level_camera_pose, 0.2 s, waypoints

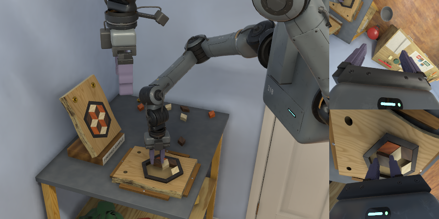R -12 936 1210, 0 100 0, 98 0 18, 30. L -84 367 768, 0 100 0, 18 0 -98, 94. Base. Camera 1839, 1 50 86, 100 -2 0
R497734553500600500598500518030 L479592442500600500518500402094 B500500500

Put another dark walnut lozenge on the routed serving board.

R497736553500600500598500518019
